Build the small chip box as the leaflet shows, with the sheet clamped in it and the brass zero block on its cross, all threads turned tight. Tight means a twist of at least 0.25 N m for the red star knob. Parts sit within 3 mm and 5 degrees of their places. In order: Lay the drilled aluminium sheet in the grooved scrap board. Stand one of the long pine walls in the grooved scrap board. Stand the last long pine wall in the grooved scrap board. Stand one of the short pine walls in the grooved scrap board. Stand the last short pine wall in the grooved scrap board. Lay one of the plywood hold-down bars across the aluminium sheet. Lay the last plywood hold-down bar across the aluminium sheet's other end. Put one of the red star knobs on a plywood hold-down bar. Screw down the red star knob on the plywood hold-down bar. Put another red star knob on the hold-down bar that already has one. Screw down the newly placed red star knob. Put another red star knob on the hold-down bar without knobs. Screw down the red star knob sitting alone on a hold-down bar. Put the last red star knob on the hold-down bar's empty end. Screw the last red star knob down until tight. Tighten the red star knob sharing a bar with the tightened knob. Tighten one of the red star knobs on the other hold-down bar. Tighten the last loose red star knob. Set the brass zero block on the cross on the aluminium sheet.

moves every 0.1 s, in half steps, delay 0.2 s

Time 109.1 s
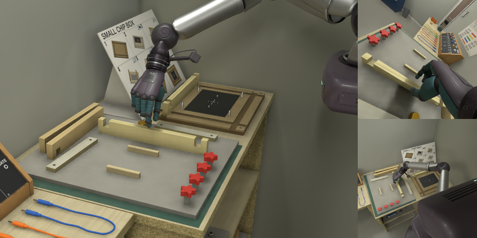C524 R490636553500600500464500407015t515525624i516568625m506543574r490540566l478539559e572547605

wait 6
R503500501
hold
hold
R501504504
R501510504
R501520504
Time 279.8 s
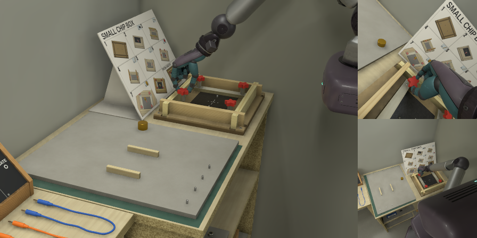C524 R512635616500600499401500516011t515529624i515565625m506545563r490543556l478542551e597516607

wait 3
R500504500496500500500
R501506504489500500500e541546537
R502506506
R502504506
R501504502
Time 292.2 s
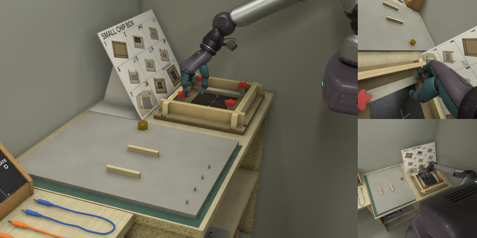C524 R520637614506600503409506460023t515518625i516569625m506543574r490540566l478539560e618542620

R474500528500482500500i498509501
R481500529500486500500
Ri498504500
R497498510500496500500i498500499
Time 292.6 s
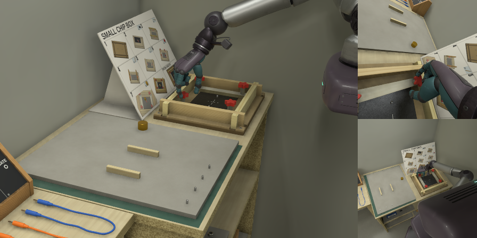C524 R516638615505600503414506450028t515518625i516578626m506543574r490540566l478539560e614547620

Ri499498499
Ri499496499
Ri499495500
Ri499494500
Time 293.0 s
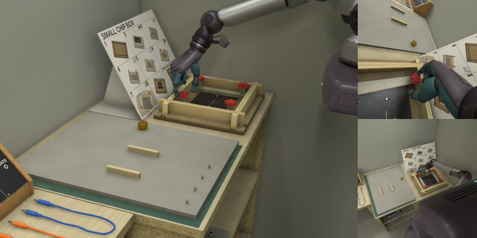C524 R514638618505600503416506447030t515518625i515582625m506543574r490540566l478539560e613549621

Ri500493500
Ri500493499
R503498501i501492499
R500498500t500502500i501496500
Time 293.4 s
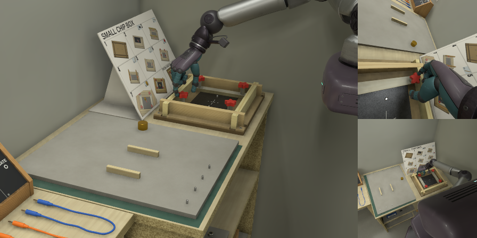C524 R514638618505600503416506447030t515518625i514581626m506543574r490540566l478539560e613549621

R494500496t501511498i502489499m500500499r500501498l501500498
R490502491500496500500t501520496i502480497m500500497r500500497l501500497
R489502489499482503500t502527492i503471493r500500497
R492502490496470506500t501515496i502480496m500500497r500500497l501500497e492544501
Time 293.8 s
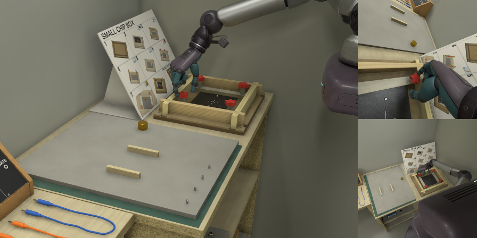C524 R514638618505600503416506447026t515520624i515579625m506543574r490540566l479539559e612549620

R494500490493460509500t499487503i500502501m500500503r500500502l500500502
R496500489491460510500t500482503m500500502r500500502l500500502
R496500489494470507500t499481503i500505501r500501503
Rt500493500m500500501r500500502l500500501
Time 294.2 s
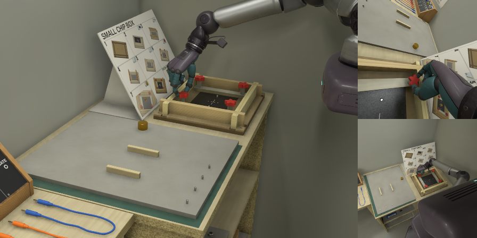C524 R512638617502600502423503436009t516532622i515569625m507543571r490540563l479539556e610554621

Rt500501500i500501500l500500501
Rt500510500i500494500
Rt500507500
Rt500506500i500494500
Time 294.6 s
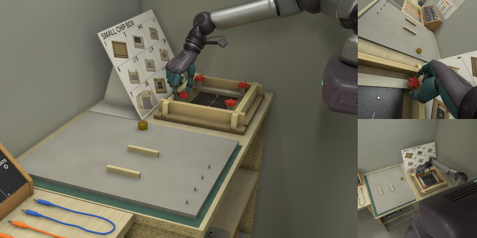C524 R511638616499600500432500427027t515517625i515574626m507543573r490540566l479539559e609559620

Rt500505500i500494500
Rt500505500i500493500
Rt500502499i500496499
Rt501514496i502485495m500500499r500501498l500500499
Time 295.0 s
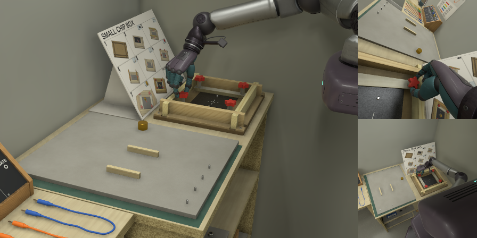C524 R511638616499600500432499427016t515525625i515568626m507543574r490540566l479539559e609559620

R502500499t502526491i504474490m500500497r500500497l500500497
Rt503532487i506469486l501500497
Rt503531488m500500497r500500497
Rt505530488i506471487m500500497r500500497l501501498
